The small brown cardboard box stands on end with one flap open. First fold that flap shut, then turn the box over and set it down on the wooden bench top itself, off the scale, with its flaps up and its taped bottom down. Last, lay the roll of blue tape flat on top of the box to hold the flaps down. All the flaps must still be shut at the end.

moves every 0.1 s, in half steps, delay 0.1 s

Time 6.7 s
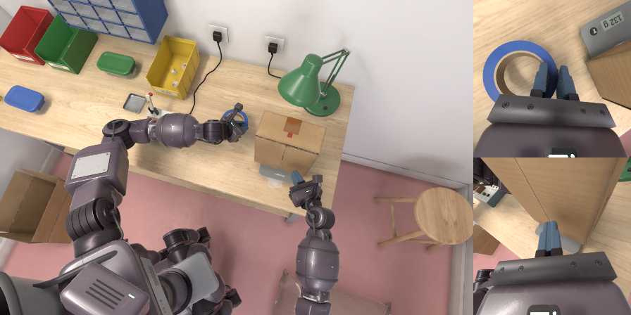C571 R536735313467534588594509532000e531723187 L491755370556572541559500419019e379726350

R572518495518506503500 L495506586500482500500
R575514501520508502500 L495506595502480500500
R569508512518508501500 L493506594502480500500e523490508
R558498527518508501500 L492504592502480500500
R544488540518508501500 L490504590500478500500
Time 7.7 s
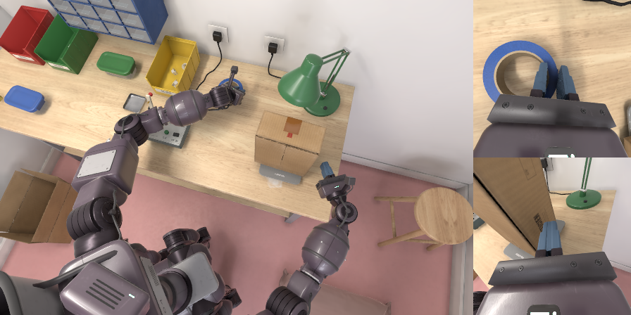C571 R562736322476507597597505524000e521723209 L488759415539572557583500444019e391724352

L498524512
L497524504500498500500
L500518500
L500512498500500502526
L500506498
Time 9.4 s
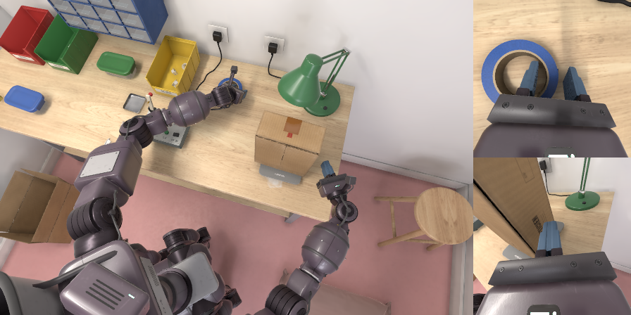C571 R563736323476507597597505523000e521722209 L488765418537572559585500447045e394726351

L499472496500502500495
L501466484500506498500
L501462472501508496484
L502460456499514494500
L505462440500520490484
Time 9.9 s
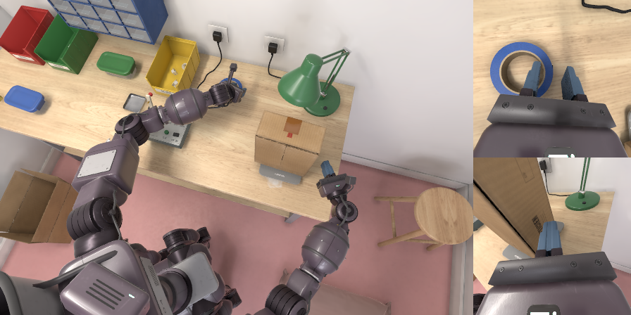C571 R563736323476507597597505523000e521722209 L488757415540571558583499444031e390723352

L506470422500524488500
L506474410498526487491
L505476401496528487500
L508478398492530488495
L510482396488530490500
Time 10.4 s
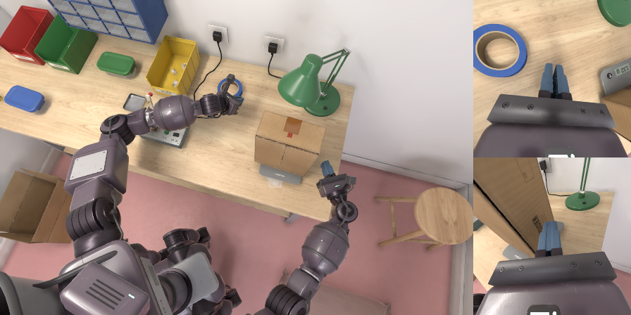C571 R563736323476507597597505524000e521722210 L489749393559567546568491427004e377721351

L510482396484528489500e474490499
L511482394479528490500e480490500
L513482395477526492500e488492500
L512482400479526492500
L510484408481524495500
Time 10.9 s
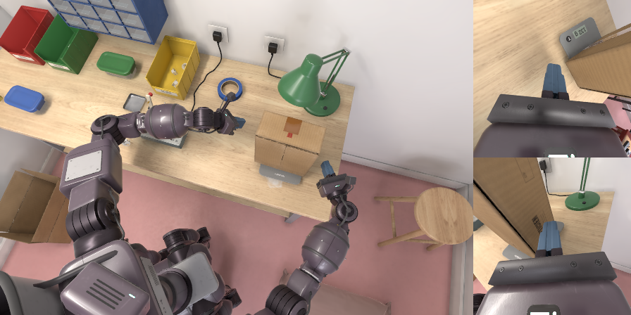C571 R563736323476507597597505523000e521722209 L492744365573566519546473415000e371719351

L510488423483520495500
L509488437485516495500
L504492456488510498500
L503494474494508499500
L502498486
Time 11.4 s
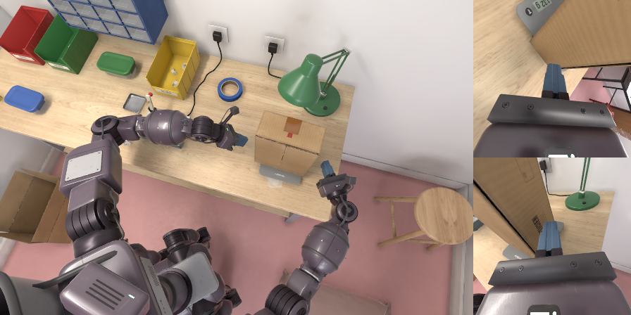C571 R563736323476507597597505523000e521722210 L493740346577564497530459414000e371720351

hold
hold
hold
R493500503 L506500501
R486500508 L514498499
R478502512502498498500 L525498496
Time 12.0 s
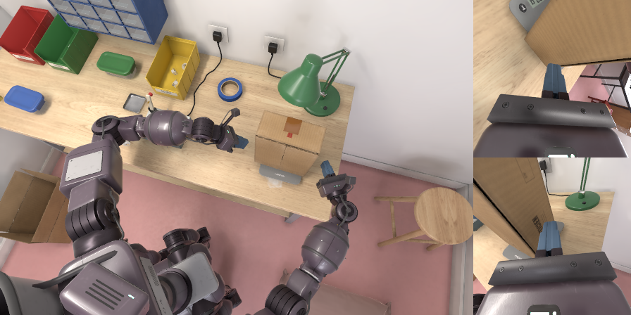C571 R562735323476507597597505523000e521723209 L494740344577563495528458414000e372721351

R473502514502496498500 L529498495498498500500
R474500512 L529500495
R478498510 L525498494
R482500507 L517500495
R489500504 L511500498
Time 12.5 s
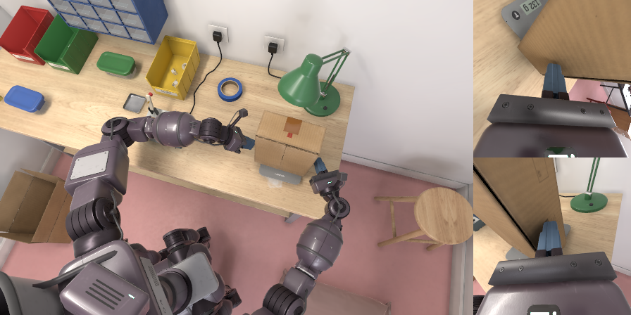C571 R556736326475506597597504525000e519725210 L501740343577563495529458414000e380724351

hold
R493502503
hold
hold
R493492503 L504492499
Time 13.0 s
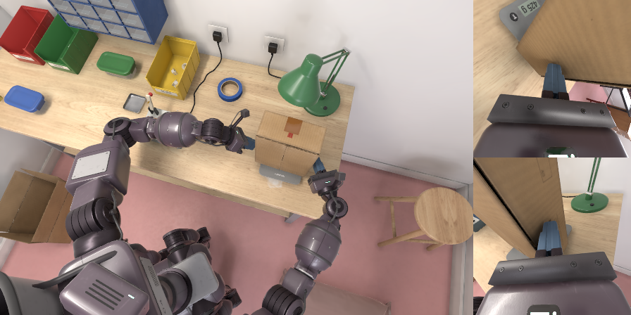C571 R555736326475506597597504525000e519726209 L502740343577563495529458414000e381724351

R493482503 L504482499
R493474503 L504474499
R491474503 L503476496
R493484505 L505484497
L504494499
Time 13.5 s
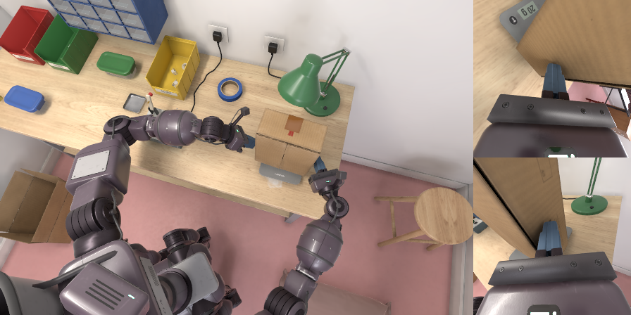C571 R555731326475506597597504524000e520725208 L502735343577563495530458414000e381722352

R493498505
hold
R491498503
R487498502498498502500 L498498498
R481496503495498503500 L492496497500500502500
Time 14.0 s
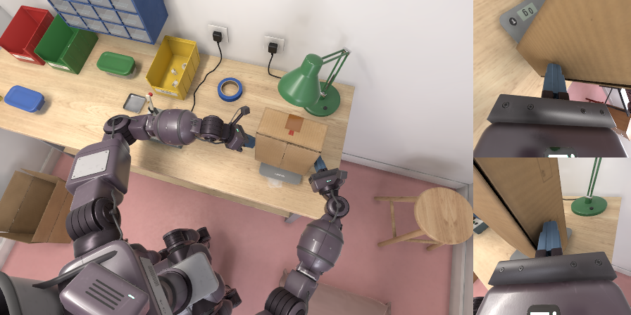C571 R555731326475506597597504524000e520725207 L502735343577563495530458414000e381722352

R473494501491496506500 L483492495497500504500
R464494500484496509500 L474490495497498506500
R453492500480496511500 L466488498497498508500
R445490498475496514500 L460484497495498507500
R441490498473494516500 L458482499494498509500
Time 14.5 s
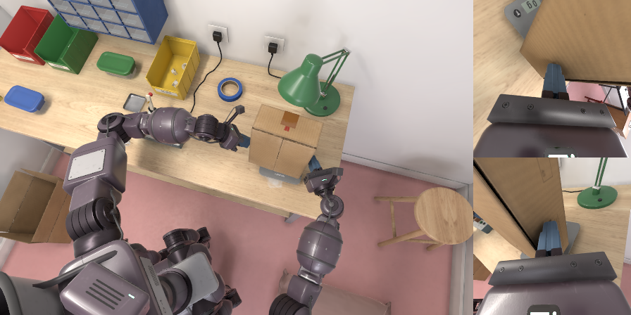C571 R549730326474516595596513524000e524724202 L496733342574567495533457416000e377718353

R442492496473494517500 L458484499494498509500
R445494498473496517500 L462486499494496509500
R451494499473496517500 L465490500492496509500
R457496501473496517500 L471492501492498509500e479470504
R461498501471498517500 L475494504492498509500
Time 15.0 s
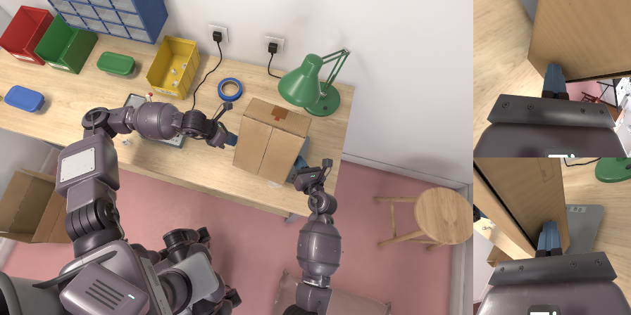C571 R537728324468534588592533520000e531715198 L485729343569573494540455420000e367710354

R465500502470498519500 L481494505492498509500
R467498504472498519500 L483496505490500508500
R466502506472498519500 L482498507490500508500
R464502506473498517500 L480500509490498508500
R458508507473498517500 L476506508490498508500
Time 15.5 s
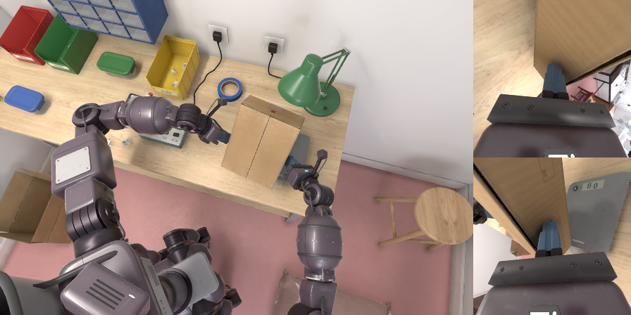C571 R530728324461550577585552509000e533705202 L478728345562578489546453424000e363704354

R454514510474500520500 L470512511488500508500
R447520513474500520500 L463520514486500508500
R440524516472500519500 L456526517486500510500
R436528517473500517500 L452528518486502510500
R434530519473500517500 L450530520486502510500
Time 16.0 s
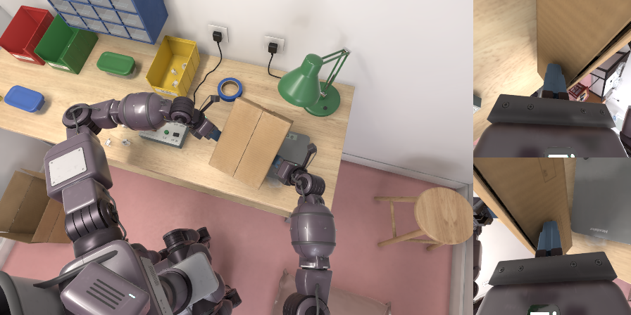C571 R519733326452560564575566494000e530701210 L469732349555581482552449431000e356702352

R434532519472502519500 L450534520486500510500
R434530519472502519500 L450534520484500509500
R434530519473502517500 L452534520484500507500
R436530519474502518500 L452534518486500508500
R440532518476502518500 L456534517486502508500
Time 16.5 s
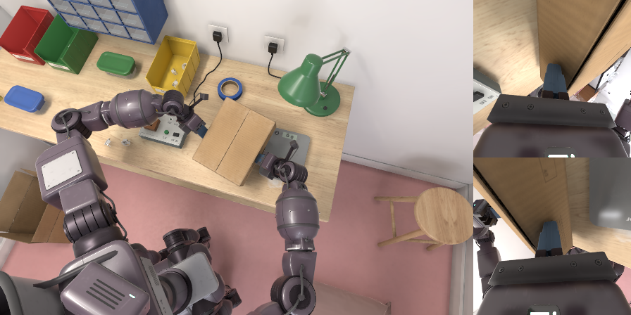C571 R504742330443566549563573474000e522702221 L454741355548583471557446438000e348703348

R447532515479502515500 L463536514488502508500
R457532513484502511500 L472536511491500505500
R465532512488502510500 L479534506493500503500
R476534508 L489534502496502501500
R485532505497500504500 L498532500
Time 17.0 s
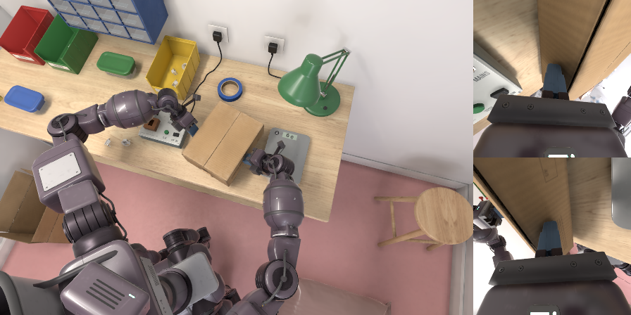C571 R493750333436567538553574460000e512705230 L445750359542583463561444444000e344705345

R489528504 L503528496
R489522502 L503522496
R491514503 L503514496
R491510505 L505510497
R491508505 L503510496
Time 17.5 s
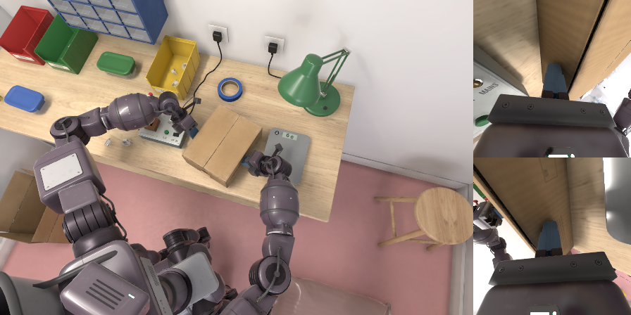C571 R492757333436567538552574459000e509708232 L444756360542583463561444444000e344708344

hold
hold
hold
R493506503 L500508498
R498504500 L496506501
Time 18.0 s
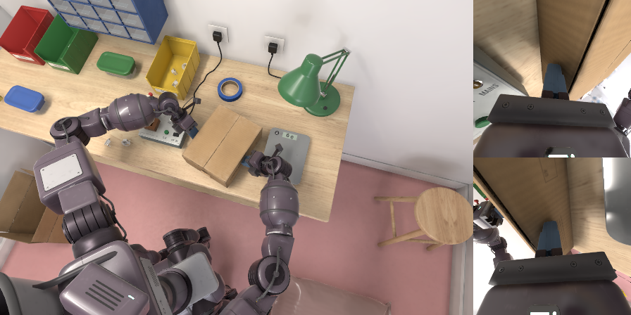C571 R492757333435566538552575459000e508708232 L444756360542582463560443444000e344708344

R505500497 L491498505
R509492494500500500510 L486488508
R517474487500500498506 L483474517502498500500
R520464481500500500519 L486466524506496501510
R519452473 L495464540510494502509
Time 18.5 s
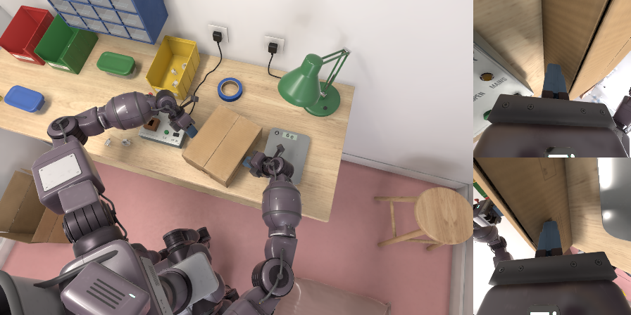C571 R494755331435566538552575459002e512708229 L441754362542583463561444444000e342706344

R515442464500500500540 L507468554516490503518
R511432451500500500540 L516472568524486502500
R508430443500500500540 L523478579530484503518
R507430436500498500540 L526482584532482504500e527482519
R506432432498498502540 L529484588532480502528e531486520
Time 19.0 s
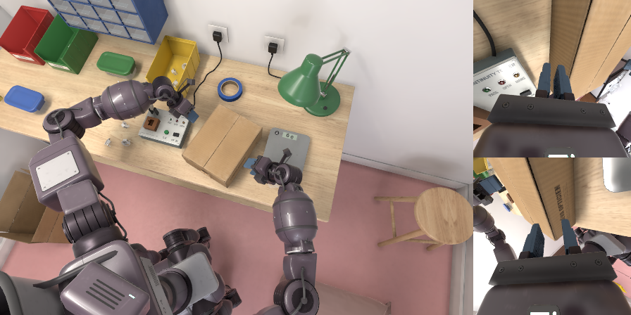C571 R497739321436566538553574459041e527700216 L443746378544588482567455441010e345698347

R505438426498500502540 L529484588532480502500
R506446420500500500540 L529486586532480504512
R507452414500500500540 L530494583534480504500
R508458410500498500540 L531504579534480504500
R508462408498498498527 L534516573534480502500
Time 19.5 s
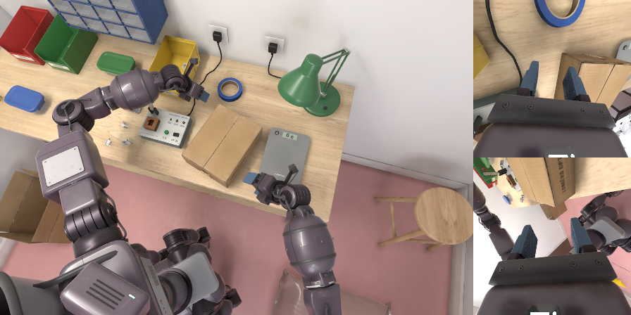C571 R499723300436567538553574458067e539691196 L451742401541589517579474444044e355695353

R508466410 L537526567534480504500
R506468420 L539534564532480504500
R506472432 L540536562532482504500
R504480452 L537536553530484503500
R504488468500500500500 L531530544526486503500
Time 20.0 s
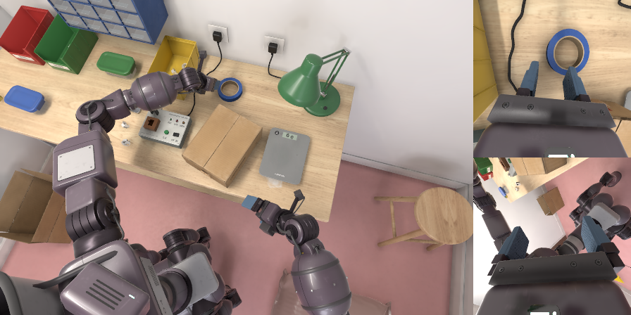C571 R500714277437568538554573458094e545685174 L461748420533580550589492454044e369704356

R501496484 L523522532520490503500
L515514521512494502500
L506508509506496499500
L502504502
L500502498500500500500
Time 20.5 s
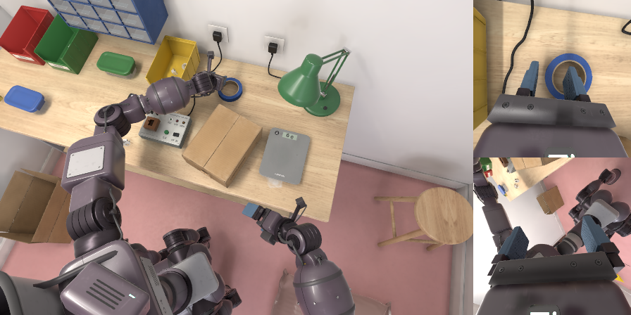C571 R501712273437568538554573458094e546684170 L466753428527572564592500462044e378711356

R502500500
L500502500
L504508503
L507518505
R500500500 L507528505
